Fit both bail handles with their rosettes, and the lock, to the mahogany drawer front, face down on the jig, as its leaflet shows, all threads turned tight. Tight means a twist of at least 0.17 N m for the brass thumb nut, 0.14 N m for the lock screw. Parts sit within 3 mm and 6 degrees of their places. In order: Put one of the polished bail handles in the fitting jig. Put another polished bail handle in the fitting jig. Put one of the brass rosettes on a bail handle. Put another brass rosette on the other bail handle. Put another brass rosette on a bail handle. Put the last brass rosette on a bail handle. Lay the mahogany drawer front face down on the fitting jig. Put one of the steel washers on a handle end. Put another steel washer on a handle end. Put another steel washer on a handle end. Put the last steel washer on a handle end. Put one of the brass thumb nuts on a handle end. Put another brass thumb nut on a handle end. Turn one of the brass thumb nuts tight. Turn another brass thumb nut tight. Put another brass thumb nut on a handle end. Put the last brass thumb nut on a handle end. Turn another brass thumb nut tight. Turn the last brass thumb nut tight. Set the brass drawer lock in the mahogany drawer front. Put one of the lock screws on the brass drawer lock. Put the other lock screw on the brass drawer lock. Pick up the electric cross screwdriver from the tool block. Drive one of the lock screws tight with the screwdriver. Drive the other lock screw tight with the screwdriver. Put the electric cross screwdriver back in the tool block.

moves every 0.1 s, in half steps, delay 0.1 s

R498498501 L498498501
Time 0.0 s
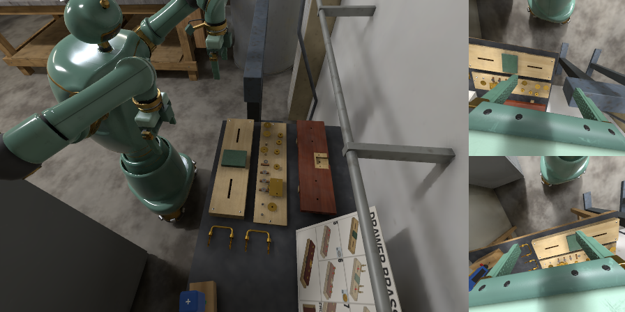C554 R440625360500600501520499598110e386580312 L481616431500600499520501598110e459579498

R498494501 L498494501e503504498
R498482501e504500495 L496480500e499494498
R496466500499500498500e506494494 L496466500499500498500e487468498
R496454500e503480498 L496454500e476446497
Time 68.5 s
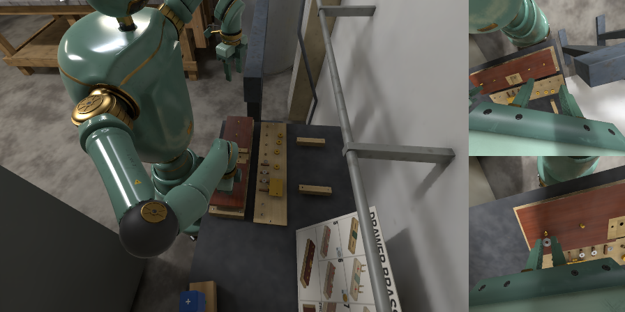C554 R486675337501600500514500599017e458589278 L493622428500600500563500578050e492551499

R494510501
R498508501
R500508500
hold
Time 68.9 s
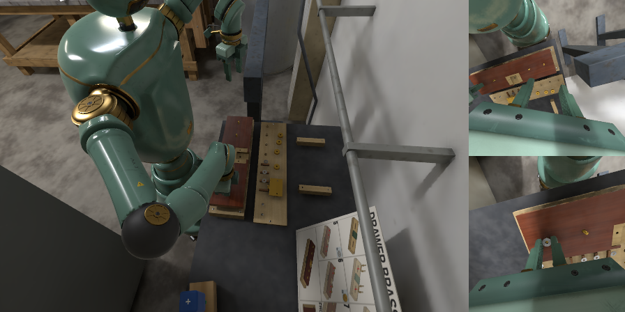C554 R484678337501600500514500599017e458591278 L493622428500600500563500578050e492551499

hold
hold
R500508500 L508520480500496500478
R499516498 L517542458500490500500
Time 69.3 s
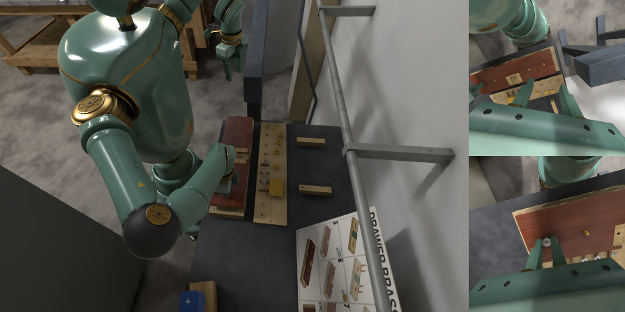C554 R484679337501600500514500599017e458591278 L493623427500600499562500578050e492551499

R499514498 L525556441500486500500
R500504500500500500511 L528562433500484500500
L528566431500484500500
R499494498 L530566430499484498500
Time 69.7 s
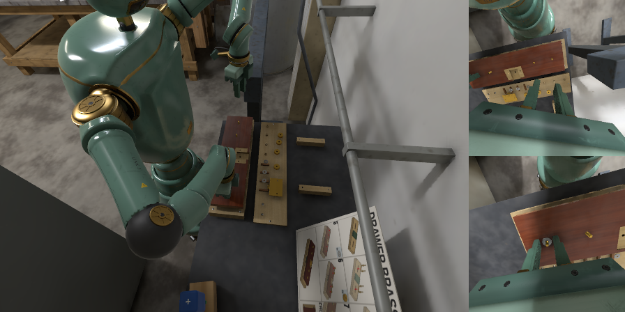C554 R484682337501600500514500599028e459592278 L499636414499600501553500585028e501556484

R496468493 L529566432499482498500
R497438484 L528566431497482499500
R496428473 L528568431496484497500
R493438468 L530568430498484496500
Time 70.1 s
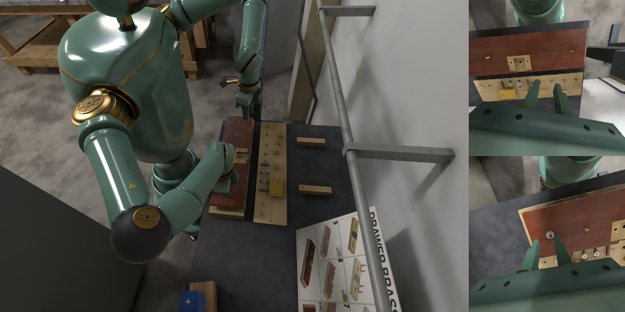C554 R483672335502600500514500599028e455588276 L505650399499600500542500591028e508565467

R496464478 L530566430499484498500
R498488492 L530566430497484499500
L531568431497482499500
L529568432499482498500
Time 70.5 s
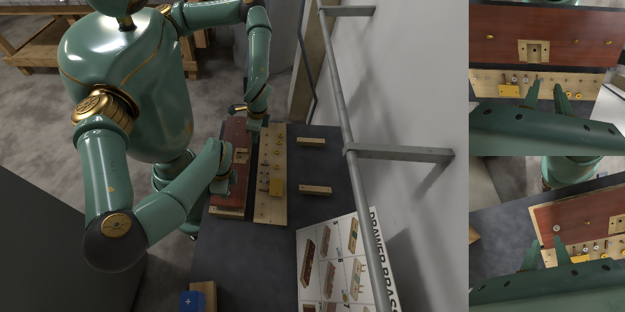C554 R483666331501600500514500599028e448584273 L511663386499600500532500595028e510577451

L528564431498484496500
L528560433498484496500
L523550447499488498500
L516536463497492499500
